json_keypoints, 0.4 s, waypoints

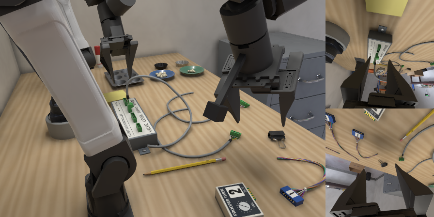R 337 -316 878, 44 11 -89, -59 78 -19, 75. L 163 57 860, 2 -56 -83, 100 2 1, 44. Camera 59 -631 1103, 27 85 -45, 94 -33 -5
{"right": {"points": [284.4, -328.7, 985.4, 365.1, -352.8, 887.7, 309.2, -278.3, 869.2]}, "left": {"points": [160.3, 123.4, 959.4, 194.9, 57.3, 860.1, 130.9, 55.7, 859.6]}}

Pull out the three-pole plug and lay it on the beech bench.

{"left": {"points": [161.0, 115.1, 953.8, 192.9, 49.2, 854.2, 133.6, 47.9, 853.7]}}
